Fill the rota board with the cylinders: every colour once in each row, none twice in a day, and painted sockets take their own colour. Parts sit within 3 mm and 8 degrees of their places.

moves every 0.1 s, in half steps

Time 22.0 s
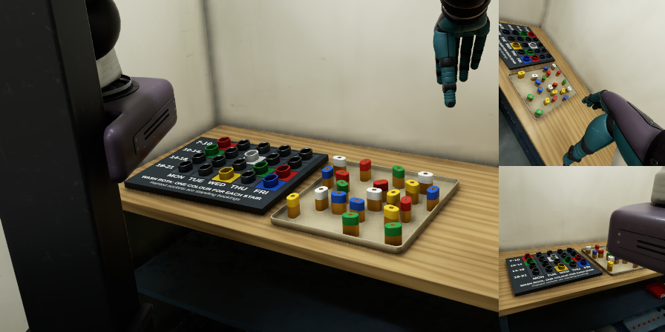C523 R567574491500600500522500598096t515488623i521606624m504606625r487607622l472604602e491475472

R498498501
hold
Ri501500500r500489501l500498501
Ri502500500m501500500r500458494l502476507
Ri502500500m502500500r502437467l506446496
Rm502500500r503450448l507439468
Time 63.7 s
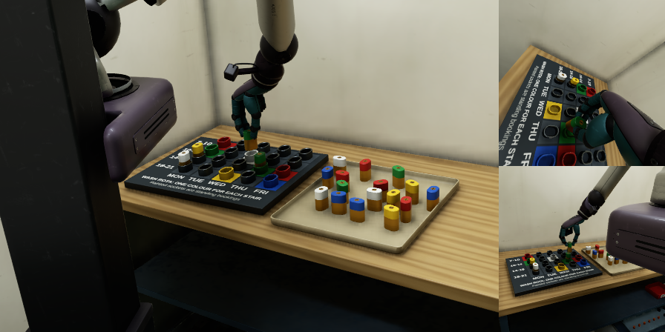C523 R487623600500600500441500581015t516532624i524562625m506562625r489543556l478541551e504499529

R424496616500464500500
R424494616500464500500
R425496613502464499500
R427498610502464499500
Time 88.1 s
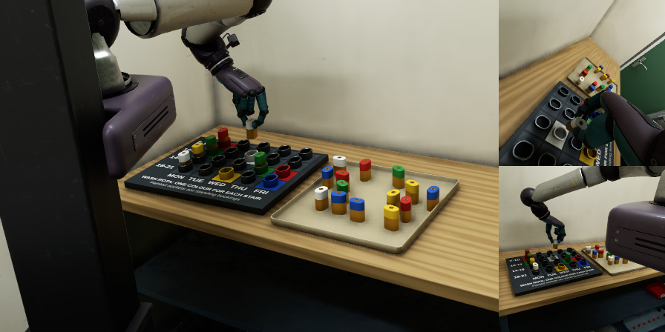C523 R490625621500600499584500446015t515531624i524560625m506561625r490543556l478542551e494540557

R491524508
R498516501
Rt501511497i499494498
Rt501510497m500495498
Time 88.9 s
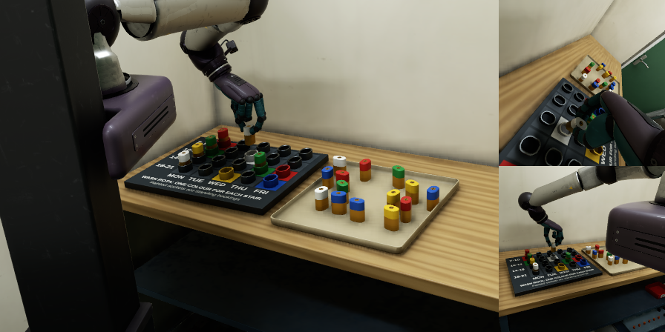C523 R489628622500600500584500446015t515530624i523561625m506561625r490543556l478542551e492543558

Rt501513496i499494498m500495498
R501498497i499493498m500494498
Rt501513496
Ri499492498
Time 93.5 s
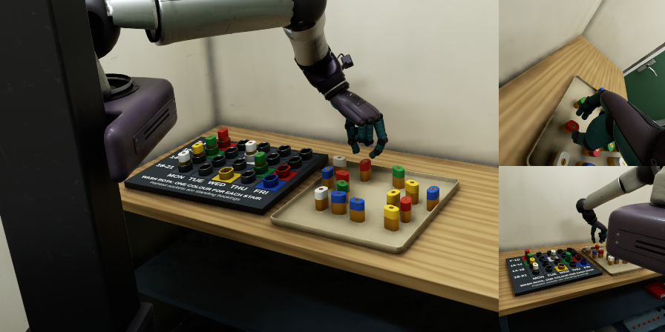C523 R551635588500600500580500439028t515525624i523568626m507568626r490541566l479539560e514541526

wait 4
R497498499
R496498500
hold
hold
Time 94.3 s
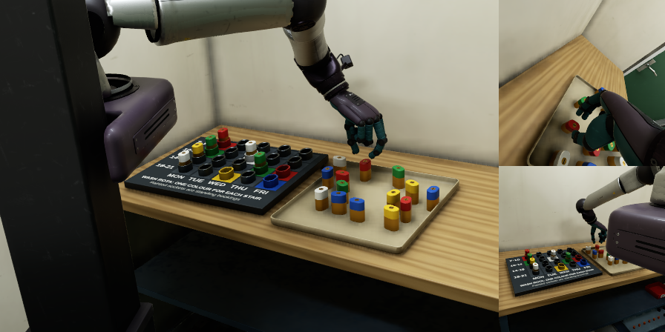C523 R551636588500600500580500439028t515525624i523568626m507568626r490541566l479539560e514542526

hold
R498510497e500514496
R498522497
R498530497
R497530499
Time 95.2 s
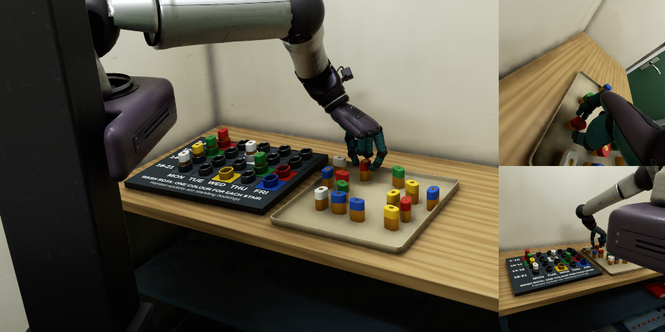C523 R551643588500600500580500439028t515525624i523568626m507568626r490541566l479539560e513547528

R496500498
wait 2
R499498498t500506500i500494500m500494500
hold
Ri500494500m500494500
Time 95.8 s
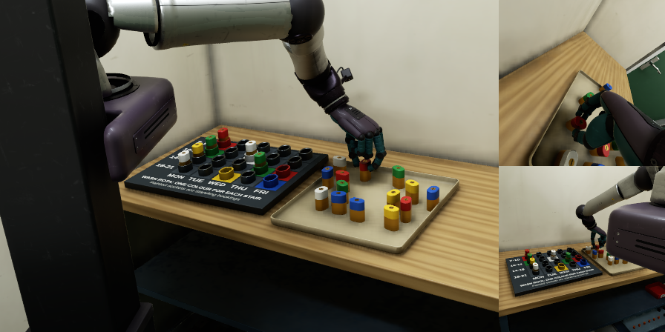C523 R551643588500600500580500439022t515528625i523565626m507565626r490541566l479539560e513547527

Rt500501500i500498500m500499500
Rt501507498i500496498m500496498r500500498l500500499
Rt502515495i499493497m499493496r500500497l501500497
R497494499t502516494i499492497
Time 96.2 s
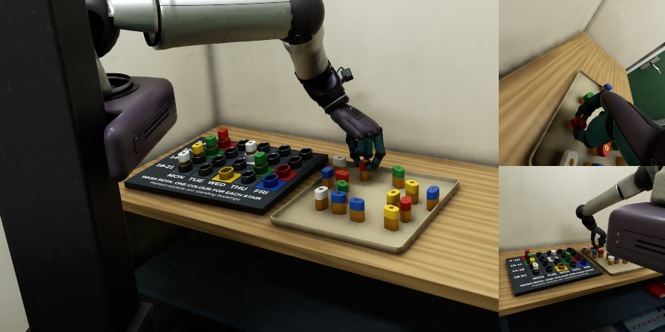C523 R551643588500600500580500439015t515531624i524562625m506562625r490541565l479539559e513547527

R497474499t501516495i499492498m499492497r500500497l501501497
R497450499t501517495i499490497r500500497l501500497
R490422499t502518494m500491497
R477406501500498500500i498490497r500500497l500500498
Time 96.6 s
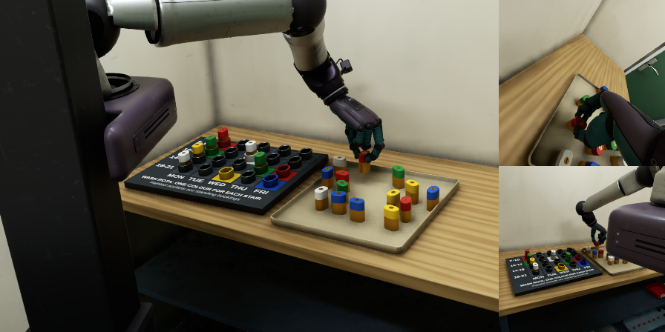C523 R551636588500600500580500439014t515532624i524561625m506561625r491540561l480539555e514542526

R442412506500496500500t502516495i498491498m500492497l500500498
R410430512500494500500t501515496i498492498m500493497r500500497l500500498e501452494
R382456515500494500500t501513496l500501498e497474507
R369476517500494500500t501512496i499493497m500494497r499501498
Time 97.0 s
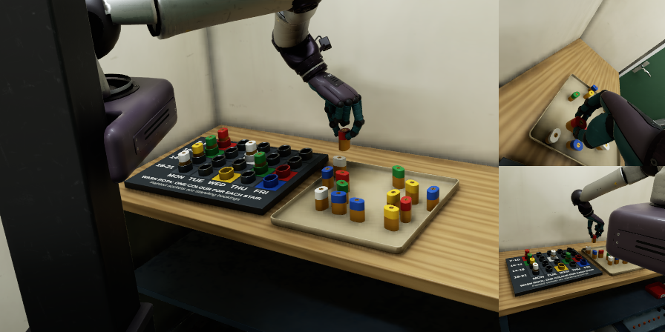C523 R538624590500600500581500442015t515532624i523561626m507561625r491540558l479539553e515533525

R365488519500492500500t501511497i499494498m500495498
R370494515t501510497i499495498l500501499
R385500513498494501500t501511497r500501499
R405508510l500501499e485516536
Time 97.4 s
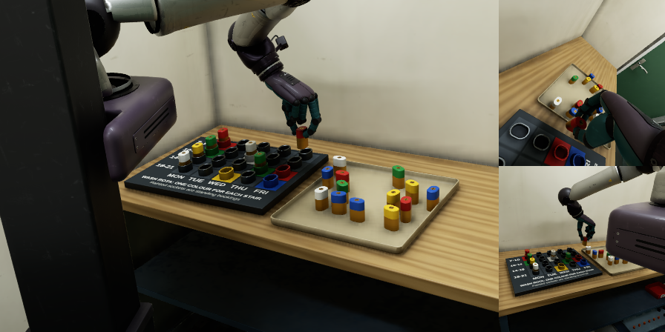C523 R515622593501600500584499445015t515531624i523561625m507561625r490541557l479541551e513532530

R432520508
R458528505i499494498m499495498r500501499
R479526501
R493520500
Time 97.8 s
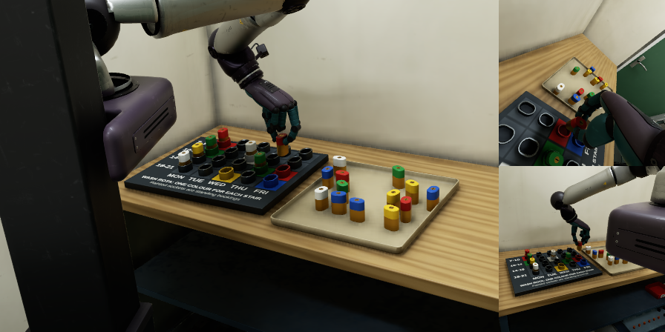C523 R506627594500600499584500446015t515531624i523561625m506561625r490542556l478541551e511536534

hold
R499504498t501512496
hold
hold
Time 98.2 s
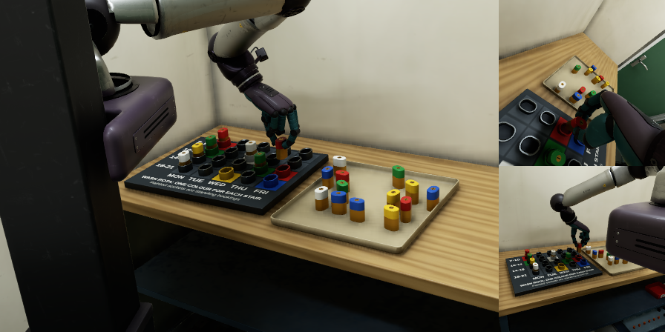C523 R506628594500600499584500446015t515532624i523562625m506561625r490542556l478541551e511537535

Rt501513496i499493498m500494497
Rt501514496i499492498
hold
Rt502515496m500493498
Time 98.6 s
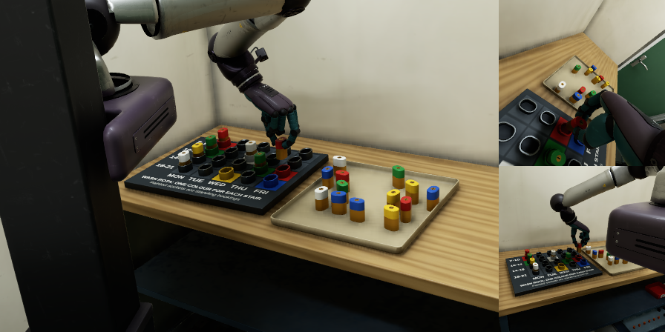C523 R506628594500600499584500446015t515532624i524561625m506561625r490542556l478541551e511537535

R501498497
hold
Rt501512496i499493497m499494497
Rt501511497i499494498m499495498
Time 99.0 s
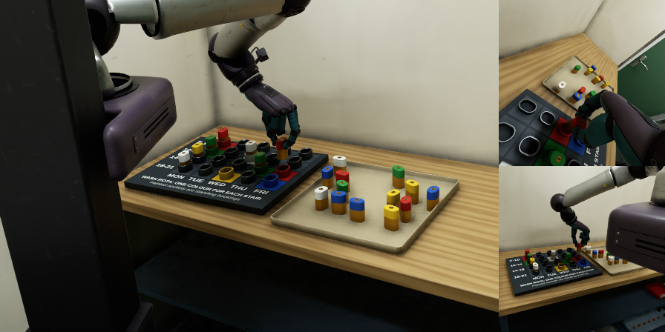C523 R506628594500600499584500446015t515532624i524561625m506561625r490542556l478541551e511537535

Rt501509497i499495498
Rt501510497m500496498
R499504498
R498516497t501512497i499494498m500495498
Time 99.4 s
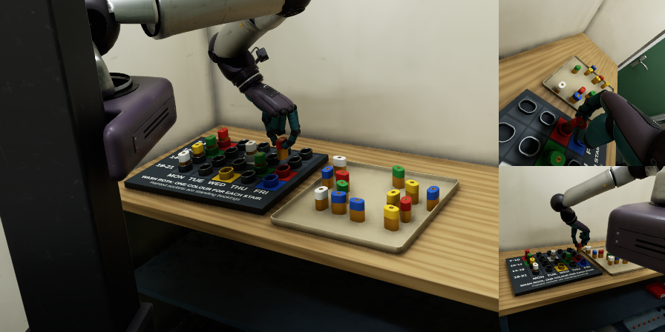C523 R506629594500600499584500446015t515531624i523561625m506561625r490542556l478541551e511537535

R498528497502502499500t501513496i499493498m500494498
R498532497t501514496
R497534499t501513496
R497530499
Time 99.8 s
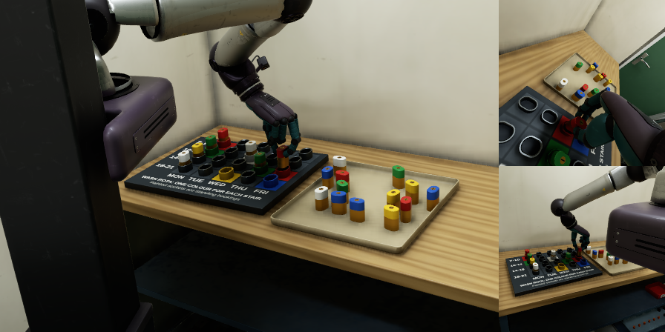C523 R506634594500600500583500445015t515532624i524561625m506562625r490542556l478541551e510540536

R499528498
R499528498
R499524498
Rt501512496i499494498
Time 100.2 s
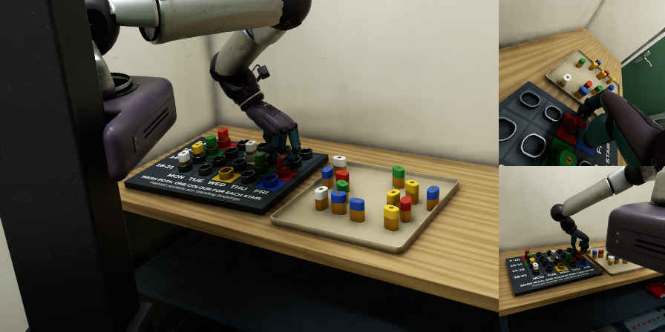C523 R506639594500600500584500445015t515532624i524561625m506561625r490542556l478541551e509543537

hold
hold
Rt501506499i500497499m500498499
R501500497t500501500i500501500m500501500
R501496497t500498500i500503500m500502500
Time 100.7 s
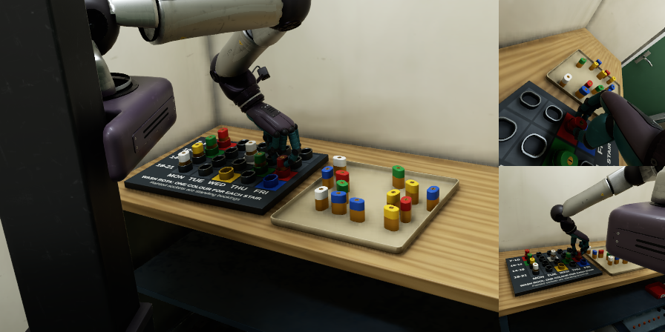C523 R506639594500600500584500445017t514530624i524562625m506562625r490542556l478541551e509543537

R499490498t500496500i500505500m500504500
R500472496t500496500i500505500m500505500
R503454493500498500500e509476485
R523442483500488500500i500502500m500503500r500498503l501498502e521462466
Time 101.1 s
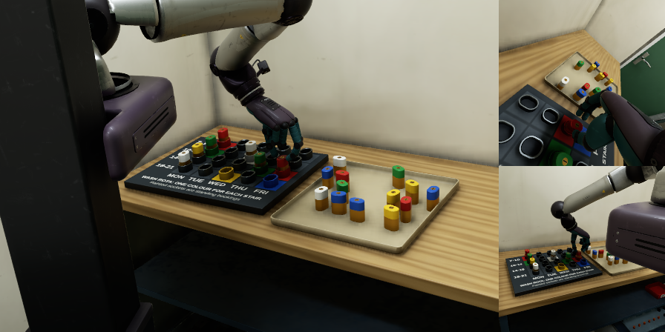C523 R507634594500600500584500446026t514526624i524567625m506567625r490542556l478541551e510541536

R545442470500478500500r500498506l500498505
R570454454500468500500t501500500r500498506
R584470445500460500500i500501500r500500503
R592486440500456500500r500500502l501500502e529458404
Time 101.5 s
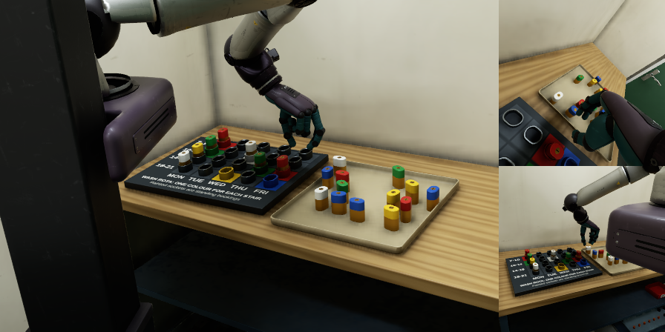C523 R519627586500600500593500463027t515526624i524568625m506568625r490540562l478539556e515532524

R595494438500454500500r500500502e524464400
R595498438500456500500l500500502e519466398
R595498438500456500500r500500502l500500502e513466400
R595498438500454500500r500500502e508472403
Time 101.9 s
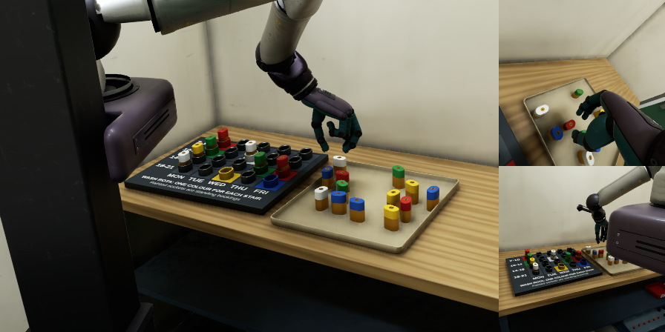C523 R536627576500600500599500490027t515526624i524568625m506568625r490540564l478539558e519525507

R595498438500454500500r500500502l500500502e503474404
R595498438502454499500e499478404
R595498438502454499500e494478412
R595500438502456499500e493486424
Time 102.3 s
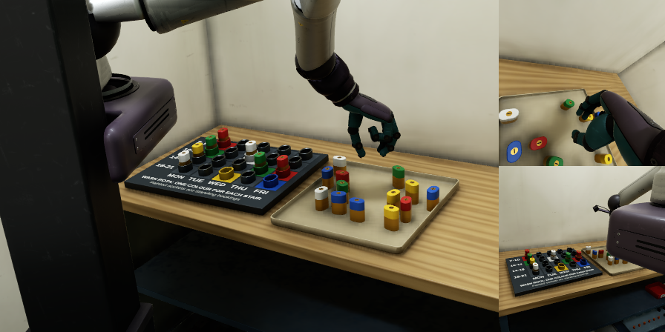C523 R553627565500600500598501518027t515526624i524568625m506568625r490540566l478539560e519521490

R592502440502458499500l501500500e491486437
R580512447502466499500e495500454
R565522457502476499500e498510471
R541532472e503526486
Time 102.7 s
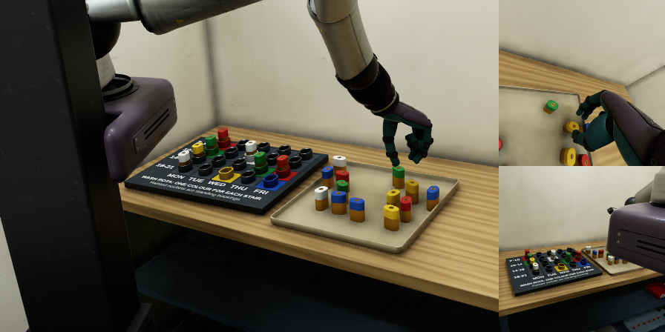C523 R567630557500600500593500537027t515526624i524568625m506568625r490540566l479539560e518520482

R523534483499496498500e504528495
R507528493e504528500
R501522497
hold
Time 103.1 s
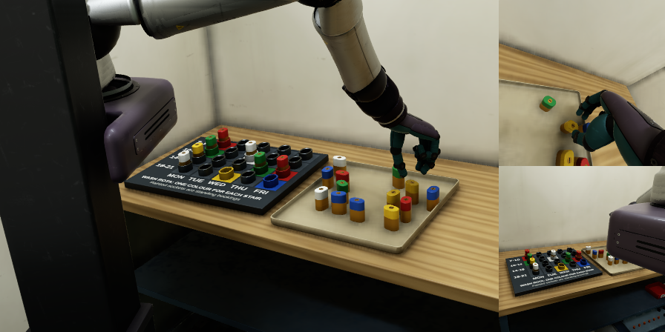C523 R569635555500600500593500537027t515526624i524568625m506568625r490540566l479539560e519525481

hold
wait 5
R496498500
hold
hold
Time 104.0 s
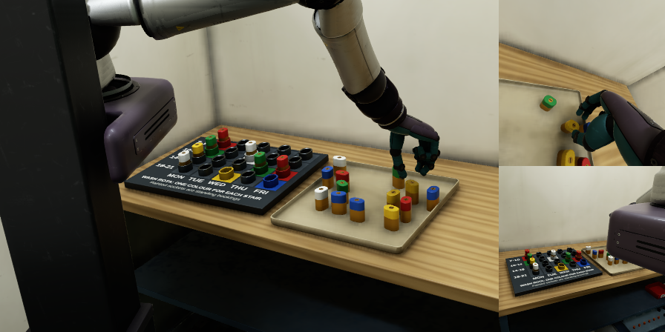C523 R569635555500600500593500537027t515526624i524568625m506568625r490540566l479539560e519525481

hold
R499510498
R499522498500498500500
R497532499
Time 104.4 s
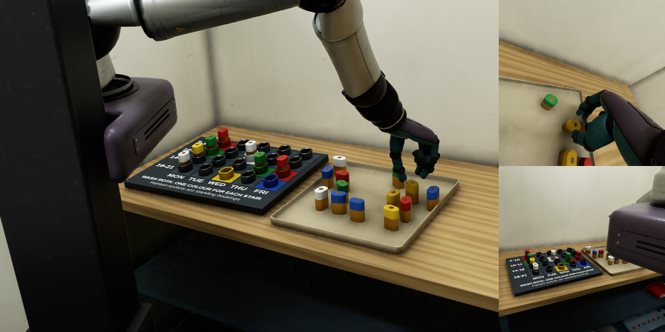C523 R569638556500600500593500538027t515526624i524568625m506568625r490540566l479539560e519527481

R497530499
R497526499
R497520499
R497512499
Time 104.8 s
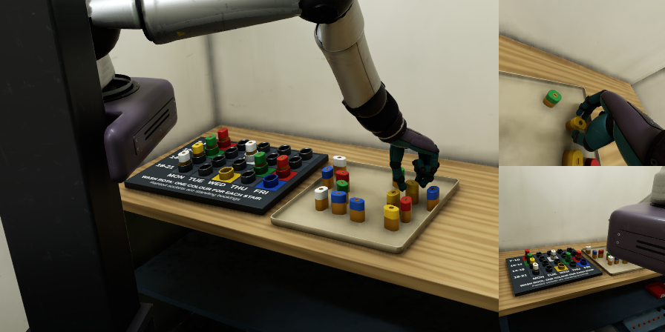C523 R569643556500600500593500538027t515526624i524568625m506568625r490540566l479539560e520530482

hold
hold
hold
R499498498t500504500i500496500m500495500
hold
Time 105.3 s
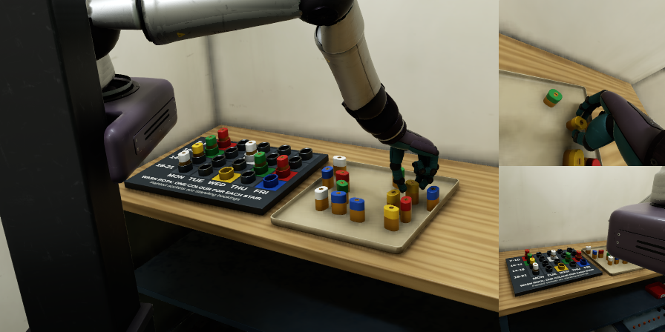C523 R569643556500600500593500538023t515528624i524566625m506566625r490540566l479539560e520531482

Rt500504500i500496500m500495500
Rt500504500i500496500m500496500
Ri500496500
Rt500499500i500501500m500499500
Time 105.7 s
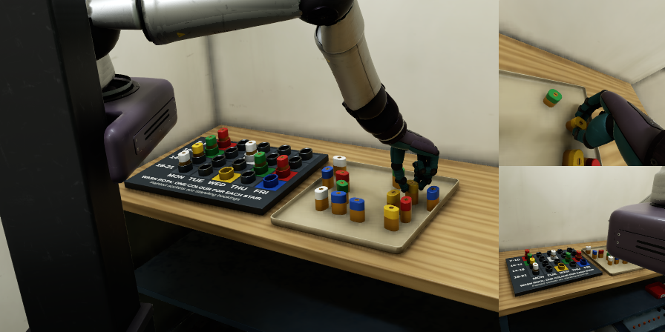C523 R569643555500600500593500538017t515530624i524562625m506562626r490540566l479539560e520531482

Rt501508498i499498499m500496498r500500499l500500499
Rt501516495i499494498m499493497r500500497l500500497
R497496499t502520493i499492497m499491496
R497476499i499492498r500500497l501500497e497484492
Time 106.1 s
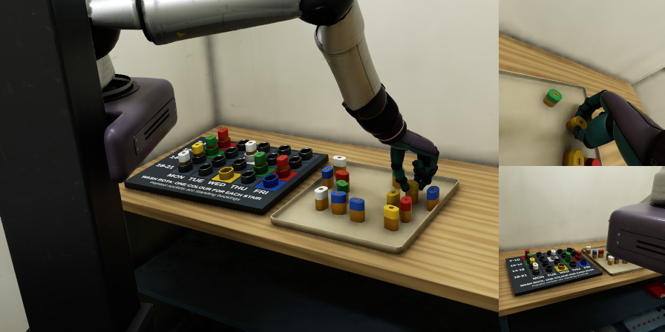C523 R569643555500600500593500538014t516533624i524563625m506562625r490540563l479539557e520531482

R497452499t501518494i499490497m500490496r500500497l501501498e495468489
R493422504500504500500r500500497l501501498
R484406515500508500500r500500497l500500498
R462412541500520500500
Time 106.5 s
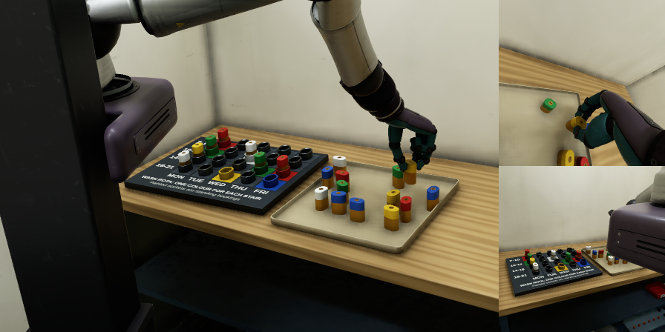C523 R568630557500600500594500535014t515532624i524562625m506562625r491540560l479540554e519523481

R441432568500530500500t501516495i498492498r500501497l500500498e498460549
R422460590500538500500e504488573
R414478599500540500500t501515496i498493498m499492497l500501498e505506591
R410490601500542500500t501514496r499501498e503518607
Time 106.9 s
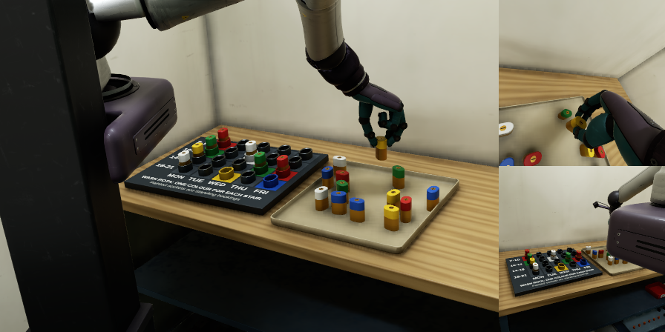C523 R555623572500600500599500513015t515532624i523562625m506561625r491541557l479541552e519519493

R409494602500542500500i499494498m500493497l500501499e498526617
R409496602500542500500t501513496r499501499l500501499
R407496601500542500500t501512496m500494497r500502499
R407494601500542500500t501511496i500495498
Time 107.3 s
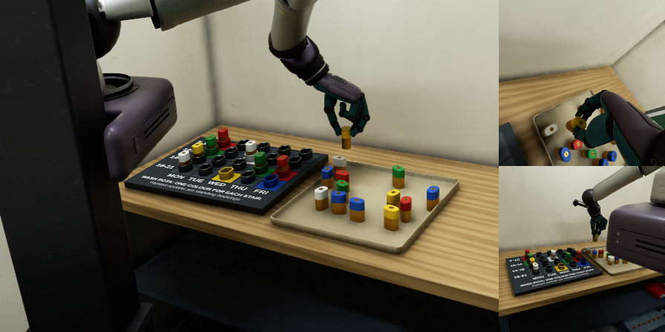C523 R539623590500600500599500488015t515532624i523562625m506561625r490543556l478542551e517523513

R407494601500542500500
R409494603500542500500e456546625
R409496603498542501500t501515495i499493498m500492497e444548625
R409496600498542501500t501518495i498492498m500491497e435550621
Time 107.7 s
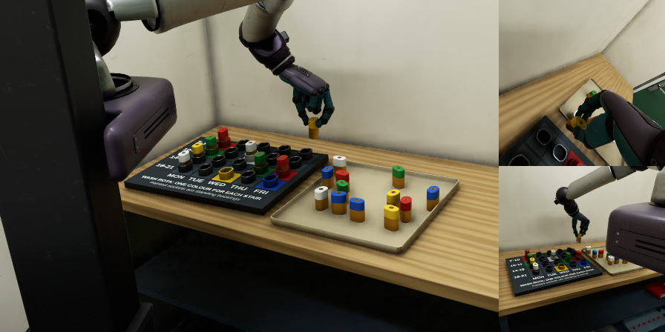C523 R524622609500600500593500463015t515532624i524562625m506561625r490543556l478542551e510530535

R413498595500540500500t501518494m500491496e425546618
R425504583500530500500
R437510568500520500500t501516495m499491496
R458518546502510499500t501515495
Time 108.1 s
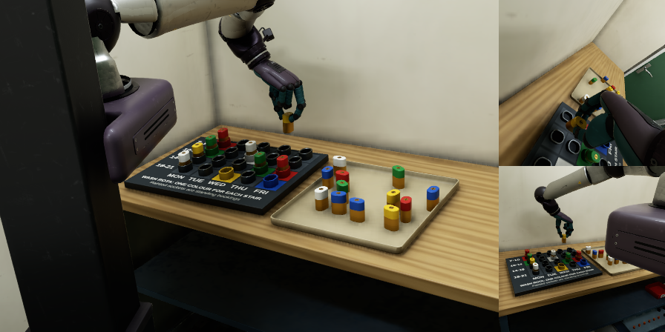C523 R512623622500600500585500448014t515532624i523562625m507561625r490543556l478542551e497537553

R472526527t501514496i499493498m499492497
R489526512t501513496
R495520503m500493497
R500510500500500500500t500513496i500494498
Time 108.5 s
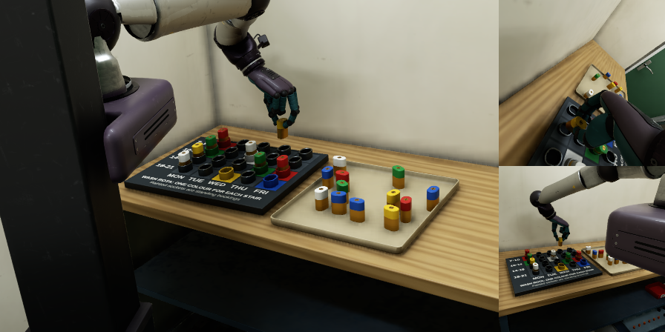C523 R508628626500600500584500446015t515532624i523562625m506561625r490543556l478542551e493541557

Rt500512496
R499500498
Ri499495498
hold
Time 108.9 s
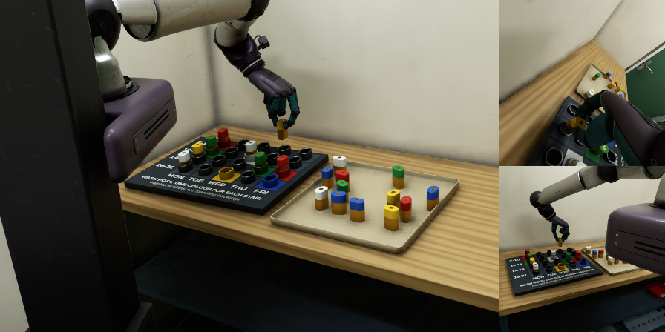C523 R508628626500600500584500446015t515531624i524562625m507561625r490543556l478542551e493541558

hold
Rt501515496i499494498
R501498497t501515495m499492496
Ri499493498
hold
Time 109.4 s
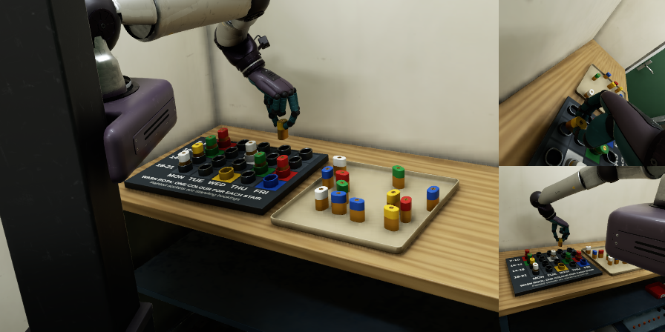C523 R509628626500600500584500446014t515532624i524562625m506561625r490543556l478542551e493541558

R501498497
hold
hold
R498510497t501516495m500492497
R498522497
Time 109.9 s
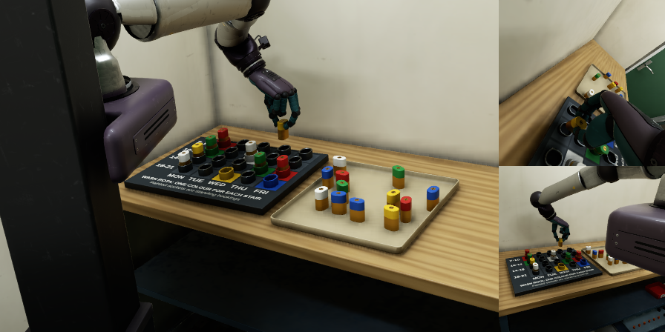C523 R509629625500600500584500446014t515532624i524562625m506561625r490543556l478542551e493542558

R498532497
R499532498
R499530498
R499530498
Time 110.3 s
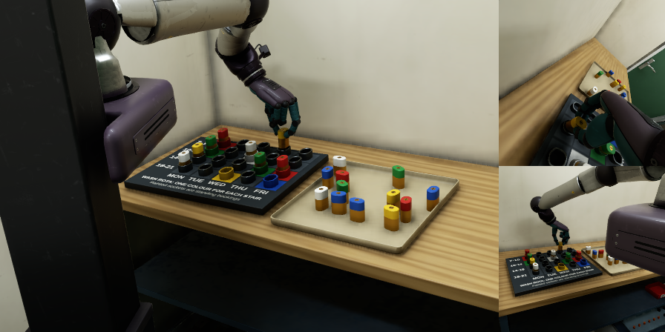C523 R509635625500600500584500446014t515532624i524562625m506561625r490543556l478542551e492545558

R498528497t502515496
R498526497
R499518498
R501508497t501514496
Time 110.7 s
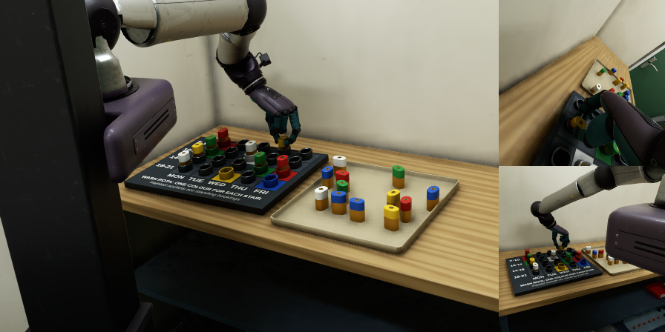C523 R508639625500600500584500446014t515532624i524561625m506561625r490543556l478542551e491548559

Rt501513496i499494498m500493497
hold
Ri499495499m499494498
Rt501510497i499496499m499496498
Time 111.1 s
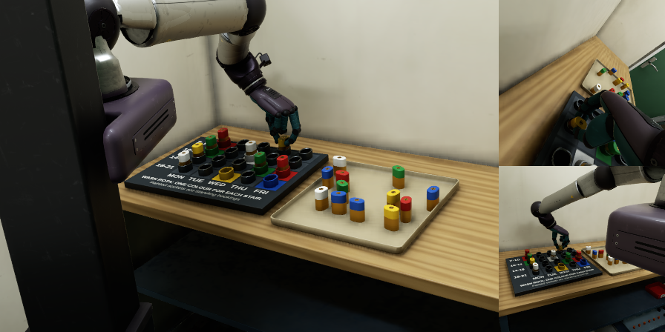C523 R508639625500600500584500446015t515531624i524561625m506561625r490543556l478542551e490548559

R499502498t500503499i500499499m500498499
R499500498t500499500i500501500m501501500
R499498498t500497500i500503500m501503500
R499490498t500495500i500505500m500505500
R498472497
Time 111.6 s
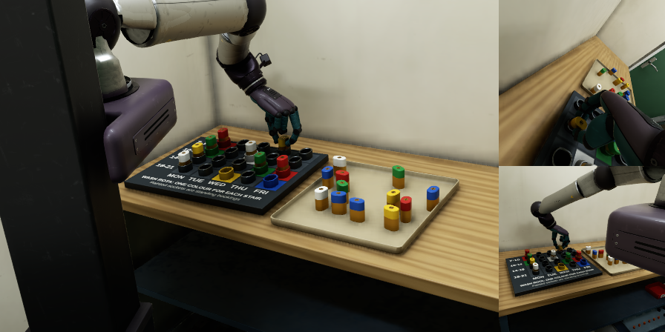C523 R509639625500600500584500446021t515528624i524564625m507564625r490543556l478542551e491548559

R503452493m500504500r500498502l500499502
R517442475r500499504l500499503
R537440453i500501501r500497505l501497504
R560456429500502500500r500499506l501499505
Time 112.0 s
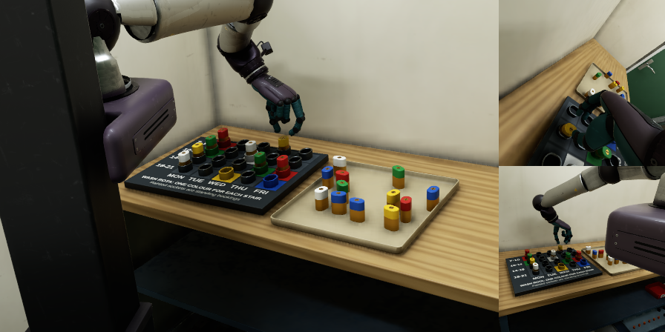C523 R510632623500600500584500446027t515525624i524567625m507568625r490542559l478541553e496541555

R575472413m499501500
R582486401500504500500r500500504l500500503e566480413
R583494398e559482411
R584498397500504500500i500501500r500500502l500500502
